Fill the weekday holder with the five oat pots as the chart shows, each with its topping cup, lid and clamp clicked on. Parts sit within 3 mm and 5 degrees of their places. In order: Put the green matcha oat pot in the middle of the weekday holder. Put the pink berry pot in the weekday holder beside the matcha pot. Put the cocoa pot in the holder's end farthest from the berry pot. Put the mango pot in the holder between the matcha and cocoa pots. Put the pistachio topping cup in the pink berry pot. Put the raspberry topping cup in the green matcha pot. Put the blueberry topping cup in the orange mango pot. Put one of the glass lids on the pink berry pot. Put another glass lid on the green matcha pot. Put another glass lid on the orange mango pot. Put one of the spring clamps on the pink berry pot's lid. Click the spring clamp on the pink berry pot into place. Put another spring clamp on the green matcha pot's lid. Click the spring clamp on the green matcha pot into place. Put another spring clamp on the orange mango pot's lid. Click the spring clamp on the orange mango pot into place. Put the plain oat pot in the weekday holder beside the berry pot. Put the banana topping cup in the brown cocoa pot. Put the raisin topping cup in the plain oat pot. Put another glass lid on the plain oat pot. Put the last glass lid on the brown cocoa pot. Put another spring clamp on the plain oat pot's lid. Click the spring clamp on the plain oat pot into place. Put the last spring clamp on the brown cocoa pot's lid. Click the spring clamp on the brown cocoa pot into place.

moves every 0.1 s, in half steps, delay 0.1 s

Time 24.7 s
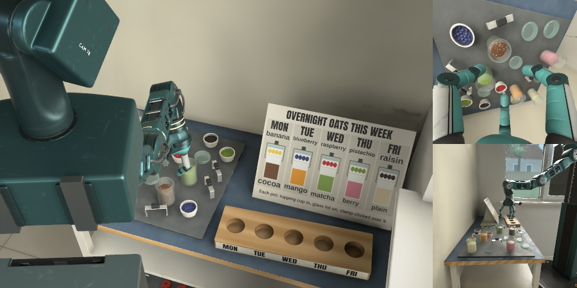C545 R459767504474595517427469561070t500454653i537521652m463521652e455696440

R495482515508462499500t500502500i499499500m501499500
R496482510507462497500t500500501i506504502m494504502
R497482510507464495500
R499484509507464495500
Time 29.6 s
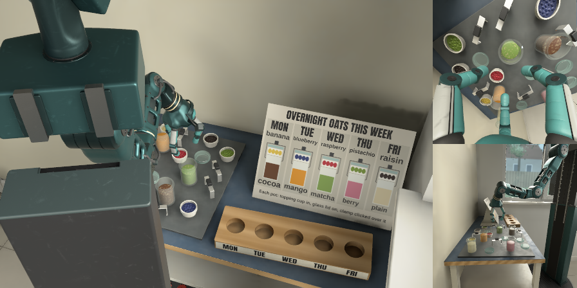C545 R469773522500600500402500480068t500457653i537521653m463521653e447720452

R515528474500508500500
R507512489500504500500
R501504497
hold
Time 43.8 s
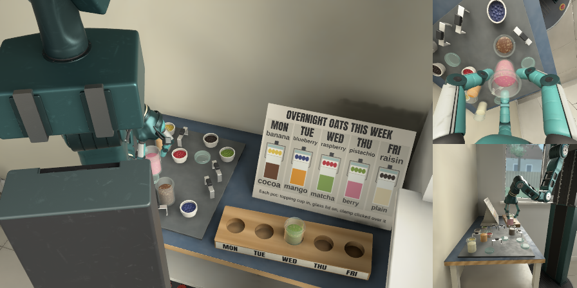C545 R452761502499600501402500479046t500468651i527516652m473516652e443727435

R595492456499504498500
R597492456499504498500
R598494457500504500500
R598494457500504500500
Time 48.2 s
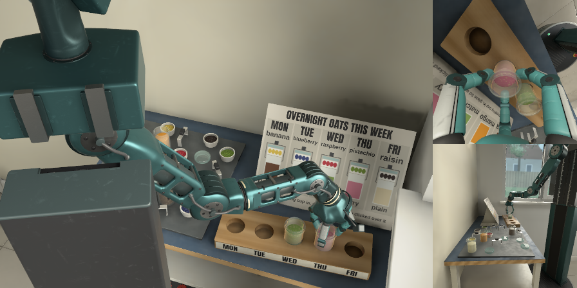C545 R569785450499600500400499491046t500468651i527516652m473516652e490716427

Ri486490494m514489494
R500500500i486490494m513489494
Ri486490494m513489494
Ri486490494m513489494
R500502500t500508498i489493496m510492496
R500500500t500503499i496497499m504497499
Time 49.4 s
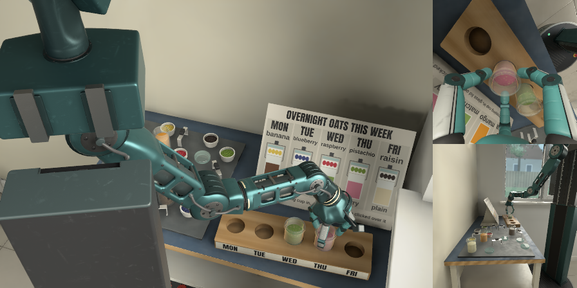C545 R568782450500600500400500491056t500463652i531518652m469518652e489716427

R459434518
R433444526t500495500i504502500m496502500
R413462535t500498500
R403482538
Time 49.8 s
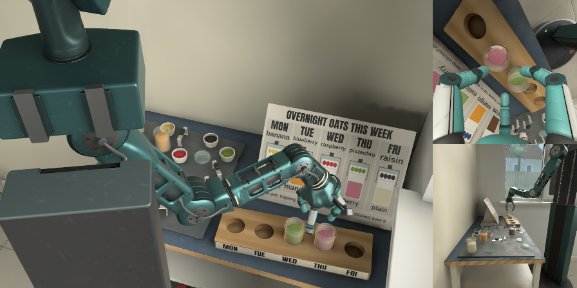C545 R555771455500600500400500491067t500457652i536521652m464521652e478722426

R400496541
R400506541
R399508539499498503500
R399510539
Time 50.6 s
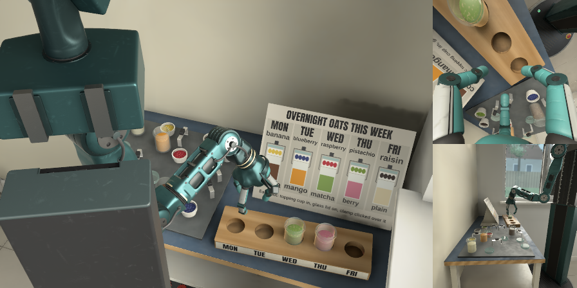C545 R512773473500600500401500489068t500458652i537521652m463521652e453729422

R401510539
R402510541501498502500
R402508541
R402508541
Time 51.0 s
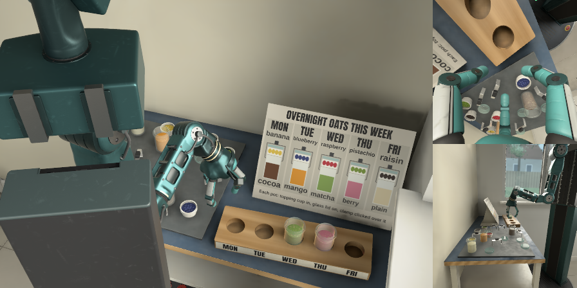C545 R491774481501600500401501488068t500458652i537521652m463521652e448730419

R402510541499498503500
R400510541
R402508541
R407508539
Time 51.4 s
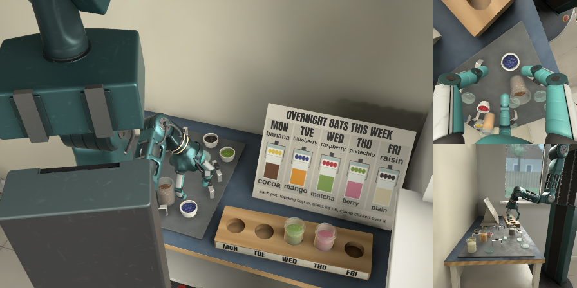C545 R469776490501600500401501487068t500458652i537521652m463521652e445729423

R416508534
R437508525
R461506515
R484504508
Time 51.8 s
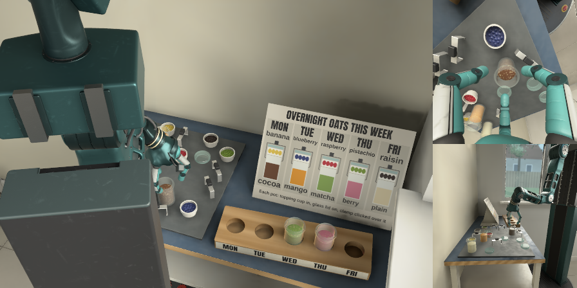C545 R455778495501600500401500487068t500458652i537521652m463521652e443729428

hold
hold
hold
R502506499502498499500
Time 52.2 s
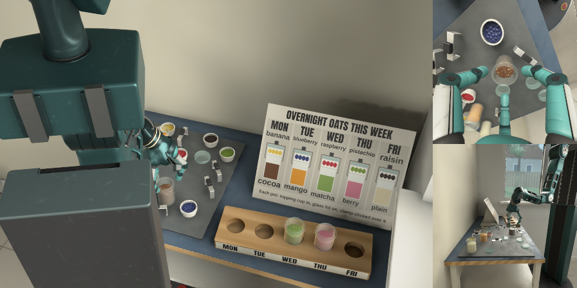C545 R455778496500600500401500487068t500458652i537521652m463521652e443729429

R502516499
R502530499
R500538500
R500532500
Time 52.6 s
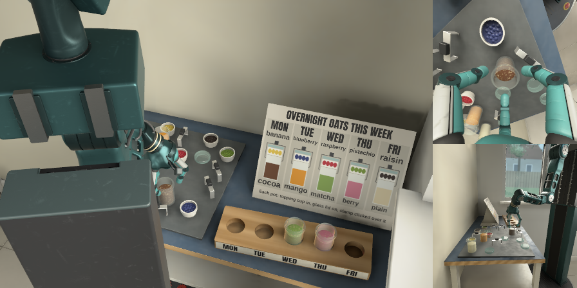C545 R455784496500600500401500486068t500458652i537521652m463521652e443729428

R500522500
hold
hold
R500500500
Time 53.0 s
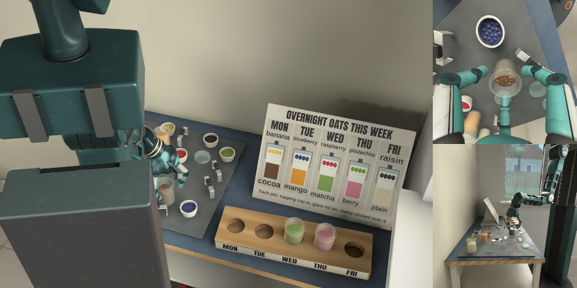C545 R455787496500600500401500486068t500458652i537521652m463521652e443729427

Rt500504500i495497500m504497500
Rt500510500i491495500m509495500
Rt500511500i490494500m510494500
Rt500500501i499499500m501499500
Rt500503499i494496498m506497498
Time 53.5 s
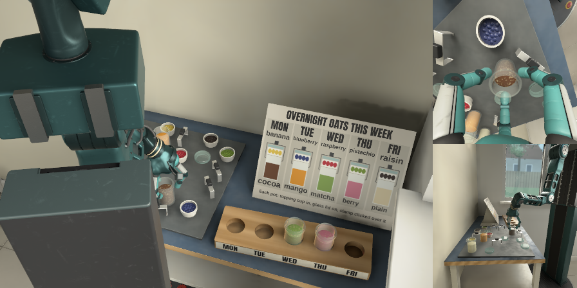C545 R455787496500600500401500486050t500467652i529517653m471517652e443729427

Rt500508498i487493496m511493496
Rt500513496i483490494m516491494
Ri485491494
hold
Rt500509497
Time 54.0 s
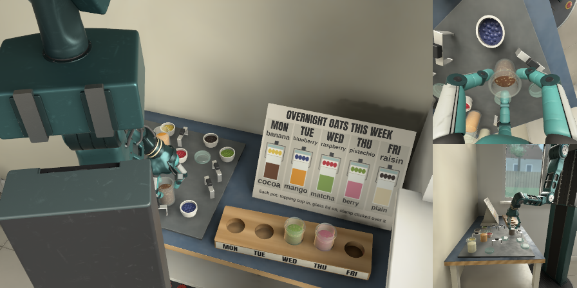C545 R455787496500600500401500486047t500468651i527516652m473516651e443729427

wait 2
R502486499
R505470496
R520450489
R536436480
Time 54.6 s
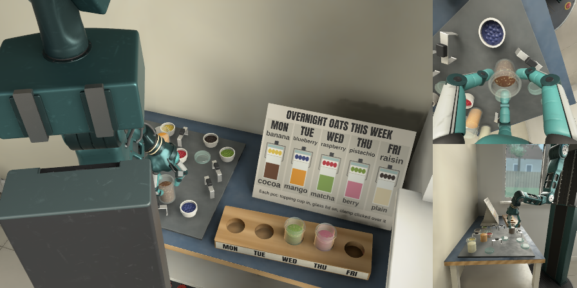C545 R457781495500600500401500486047t500468651i527516652m473516651e443729426

R555436467
R570446458
R581456452
R586464453500502500500
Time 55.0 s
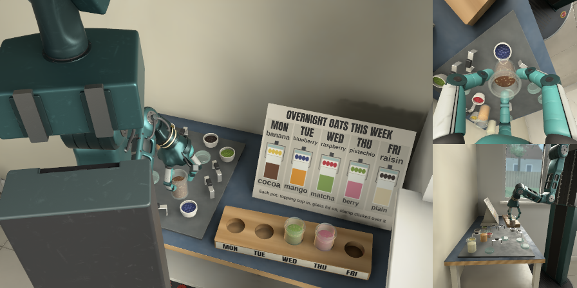C545 R471769487500600501401500486047t500468651i527516652m473516651e446730421

R587472452497504499500
R589476450497504499500
R589478450
R587478450499502498500
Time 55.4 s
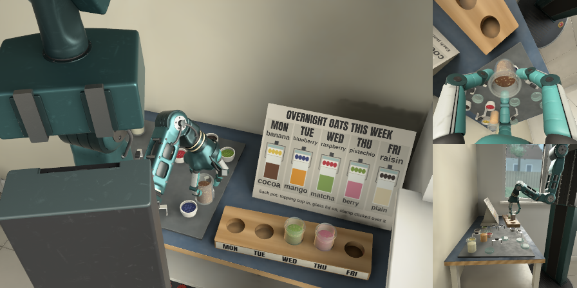C545 R490764476499600500401499489047t500468651i527516652m473516651e448730418

R583478452499502498500
R575480459499502498500
R553486470
R532492481
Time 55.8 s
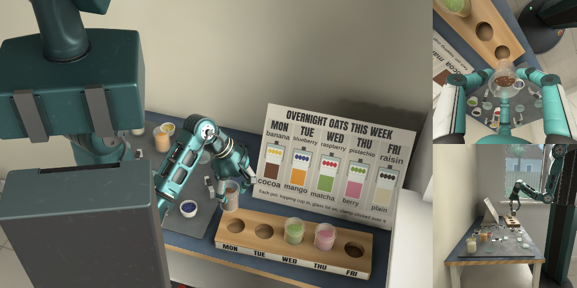C545 R506760467499600500401499490046t500468651i527516652m473516651e451730419

R515496493
R504498499i484492494m515493495
Ri484493494m515493495
Ri484493494m515493495
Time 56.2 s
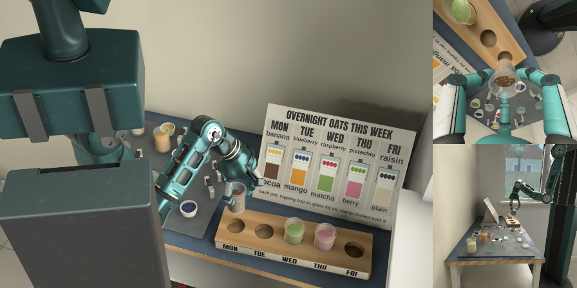C545 R508760466500600500401500490046t500468651i527516652m473516651e451730419

R500500500i484493494m515493494
R500508500i484493494m515493494e500510500
R500524500i484493494m515493494e500526500
R499540498i484493494m515493494e499538498
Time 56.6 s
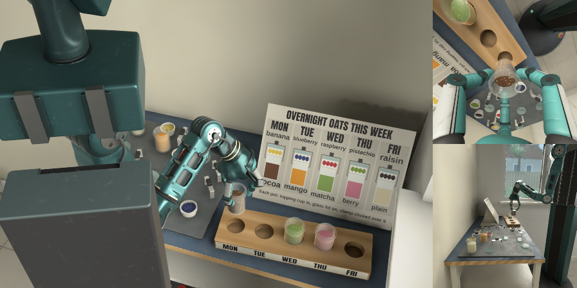C545 R508762466500600500401500490046t500468651i527516652m473516651e451732419

R500550500i484493494m515493495e497542497
R500548500i484493494m515493495e497542497
R500542500i484493494m515493494e499542498
R500538500i484493494m515493494e500542500
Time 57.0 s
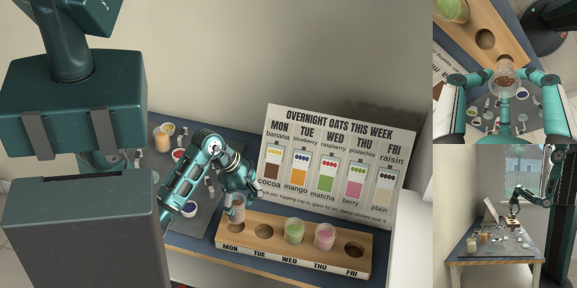C545 R508773466500600500401500490046t500468651i527516652m473516652e451741418

R500532500i484493494m515493494e503542501
R500520500i484493494m515493494e504534505
Ri484493494m515493494
Ri484493494m515493494
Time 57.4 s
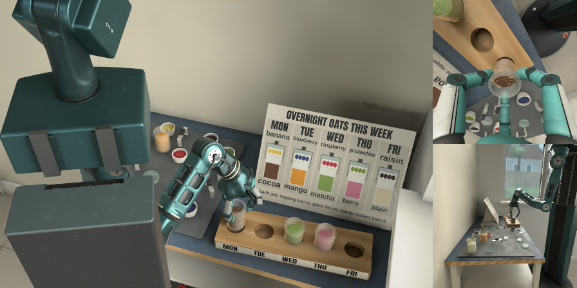C545 R508778466500600500401500490046t500468651i527516652m473516651e451748419

Ri484493494m515493494
Ri484493494m515493494
Ri484493494m515493494
R498502501i484493494m515493494
R497506499i484493494m515493494
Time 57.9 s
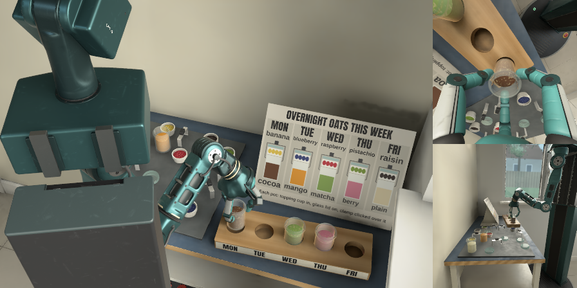C545 R508778466500600500401500490046t500468651i527516652m473516651e451748419

R499508498i484493494m515493494
R499510498i484493494m515493494
R500510500i484493494m515494494
R500510500i484493494m515494494
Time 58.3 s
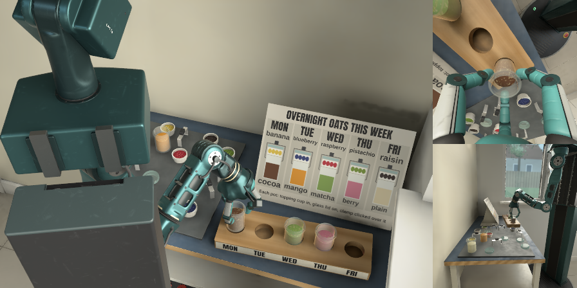C545 R508780466500600500401500490046t500468651i527516652m473516651e450748418

R500510500i484493494m515494494
R499508498i484493494m515494495
R499508498i484494494m515494495
R500510500i484494494m515494495
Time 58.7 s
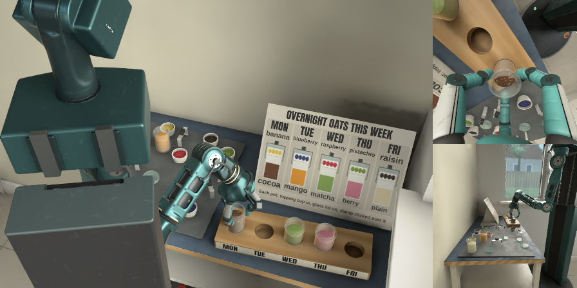C545 R508782466500600500401500490046t500468651i527516652m473516651e450748417

R500510500i484494494m515494494
R500508500i483494494m515494494
R500508500i483494494m516494494
R500510500i483494493m515494494
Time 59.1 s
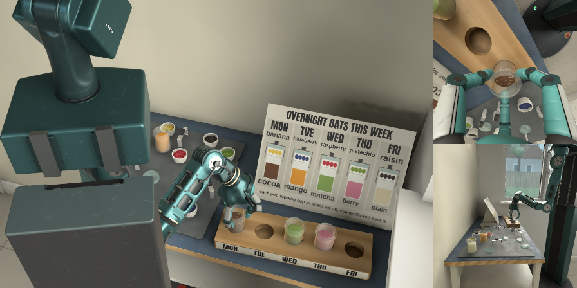C545 R508784466500600500401500490046t500468651i527516652m473516651e449748417

R498508501i483494493m515494494
Ri483494494m515494494
Ri484494494m515494495
Ri484494494m515494495
Ri484494494m515494495
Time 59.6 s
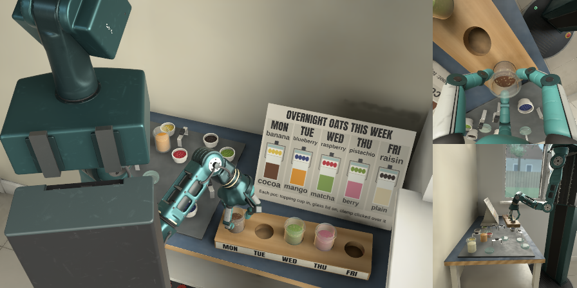C545 R507785466500600500401500490046t500468651i527516651m473516651e449748416

R500502500t500504499i491497498m508497498
R500500500t500499500i499500500m501500500
Ri501500500m499500500
Rt500499500i501501500m499501500
R500492500t500498500i501501500m498501500
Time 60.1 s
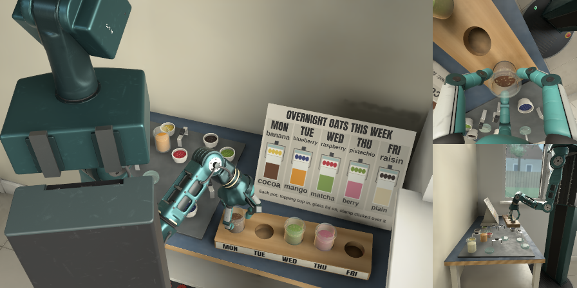C545 R507785466500600500401500490050t500467652i529517652m471517652e449748416

R499480503t500497500i502501500m498501500
R491464511t500494500i505503500m496503500
R482446527500498500500t500494500i505503500m495503500
R469444546500496500500t500494501i506503500m494503501
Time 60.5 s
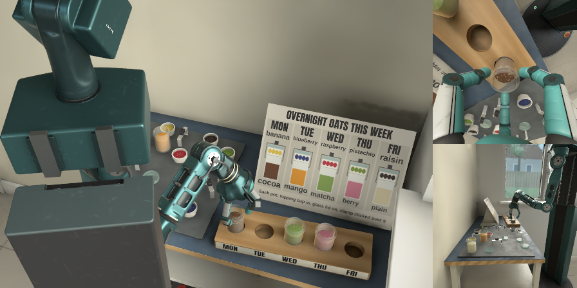C545 R505778468500600500401500489061t500460652i534519652m467519652e451748419

R457458567500494500500
R447476581501490502500i502501500
R441490584501486502500
R441500584500484500500
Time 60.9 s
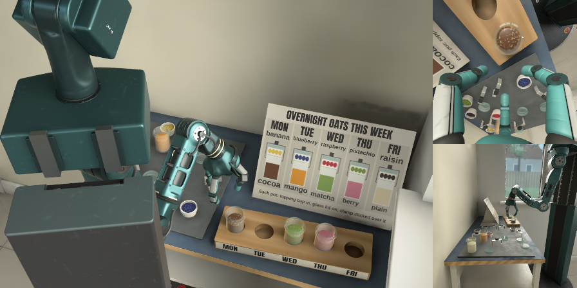C545 R495772484500600500402500482069t500457653i537521652m463521653e453746429

R441504584500482500500
R443506584501482502500
R441508584501480502500
R442508586501480502500
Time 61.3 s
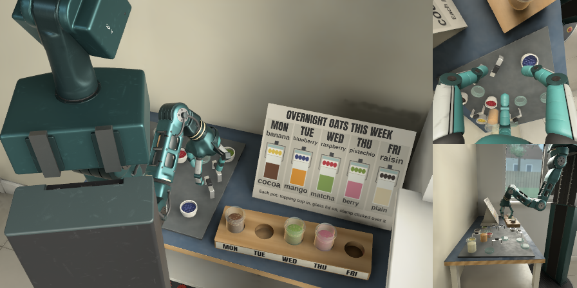C545 R482773503500600499405500469069t500457653i537521652m463521653e451743439

R442508586503478501500
R443508584503478501500
R443506584502480499500
R441506584502482499500
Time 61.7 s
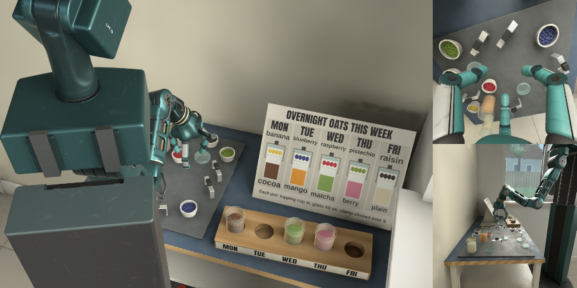C545 R470775521500600499411500454069t500457653i537521652m463521653e448738451

R441506584503482501500
R441508584503482501500
R444508586502484499500
R445506581500488500500
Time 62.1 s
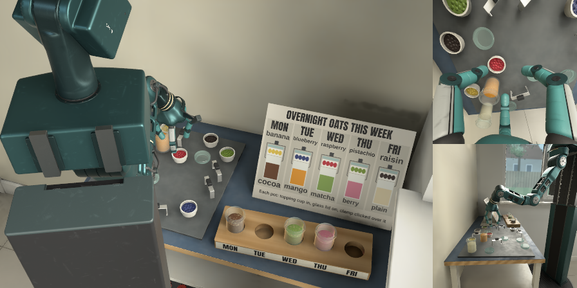C545 R457777540501600500418500443069t500457653i537521652m463521653e443729465

R447506576501490502500
R459506562503494501500
R473506540
R486504521
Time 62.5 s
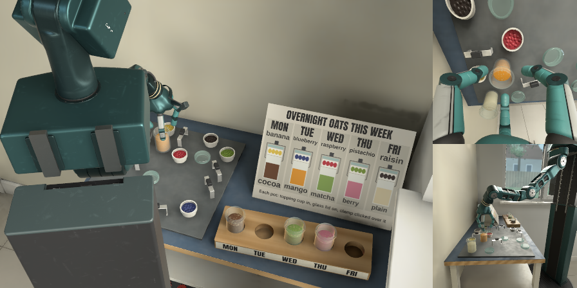C545 R448778553500600499421500439069t500457653i537521652m463521653e439718477

hold
hold
R500500500
R500500500500498500500
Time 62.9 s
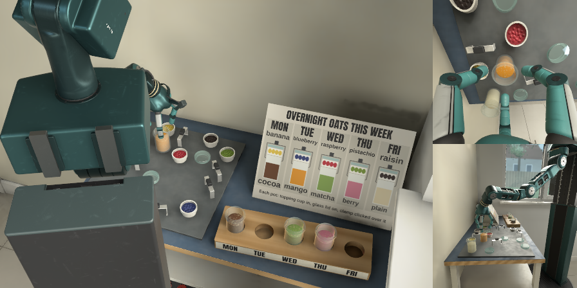C545 R447778554500600500420500439069t500457653i537521652m463521653e439716477

hold
hold
R502508499
R502516499
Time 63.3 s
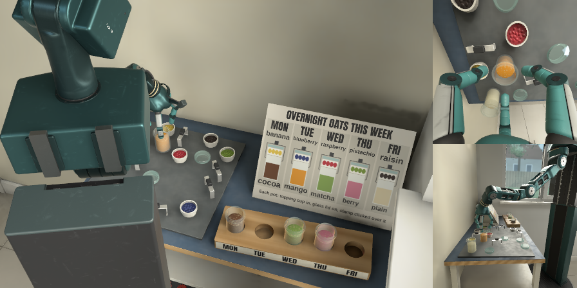C545 R447779554500600500421500439069t500457653i537521652m463521653e439717477

R502528499
R502538499
R500534500
R500520500
